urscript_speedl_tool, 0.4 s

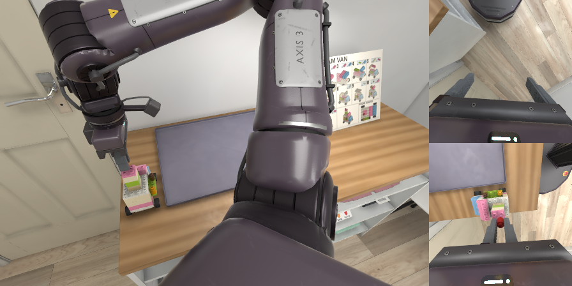R -210 349 305, -5 100 -1, 28 0 -96, 14. L -441 406 41, 0 100 0, -45 0 -89, 110. Base. Head -63 43. Camera 545, 0 68 73, 100 0 0

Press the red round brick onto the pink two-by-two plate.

speedl(in_tool([-0.006, 0.011, 0.005, 0.00, 0.00, -0.04]), a=5) # right
rq_move(255) # right
speedl(in_tool([0.000, -0.001, 0.000, 0.00, 0.00, 0.00]), a=5) # left
rq_move(0) # left
set_base([0.000, 0.000, 0.000])
set_head([0.00, 0.00])
